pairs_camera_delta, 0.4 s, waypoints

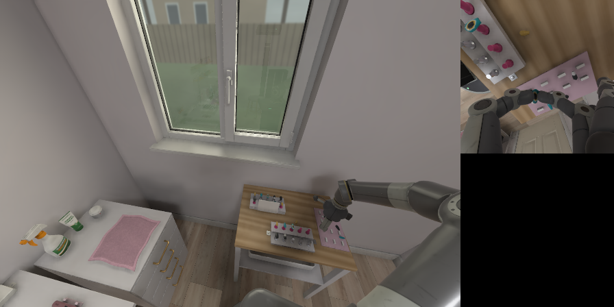R 502 370 815, 2 78 63, 71 -45 54, 5, tips 0 -18 158, 30 115 165, 0 10 160, -30 114 165. Base. Camera 891, 0 -79 -62

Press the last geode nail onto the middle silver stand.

position x=-46 y=+10 z=-13 rotation rx=+0.0 ry=-32.1 rz=-24.9 grip=-5 thumb thumb_x=+0 thumb_y=+3 thumb_z=-2 index index_x=+0 index_y=+0 index_z=+0 middle middle_x=+0 middle_y=-5 middle_z=-3 ring ring_x=+0 ring_y=+0 ring_z=+0 | base forward=+0 left=+0 turn_left=+0.0
